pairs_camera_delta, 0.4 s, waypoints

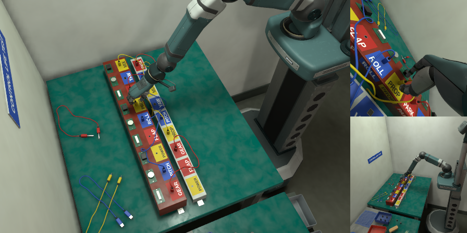R -160 -67 1381, -19 40 90, -86 38 -35, 15, tips 16 26 124, 15 68 125, 6 44 77. Base. Camera 1226, 0 -55 -83

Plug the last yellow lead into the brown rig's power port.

position x=+6 y=-21 z=-39 rotation rx=+0.0 ry=-0.3 rz=-0.4 grip=-1 thumb thumb_x=+0 thumb_y=+0 thumb_z=+0 index index_x=+0 index_y=+0 index_z=+0 middle middle_x=+0 middle_y=-1 middle_z=-3 | base forward=+0 left=+0 turn_left=+0.0
